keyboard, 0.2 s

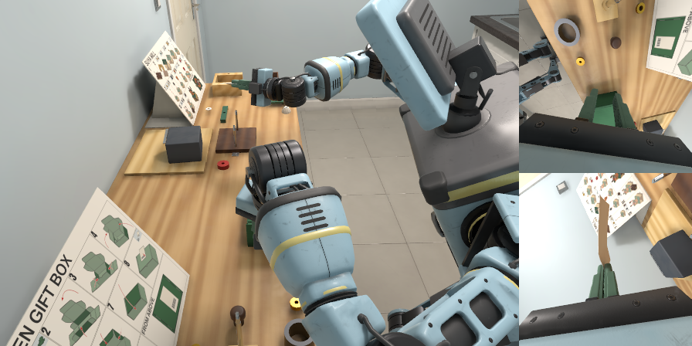R -94 486 1245, -85 5 52, -9 97 -23, 0. L -6 522 564, -9 95 30, -89 -21 39, 28. Base. Camera 729, -2 56 83, 100 4 0

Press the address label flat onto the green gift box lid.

R> a6 f1 s25 q8 l1
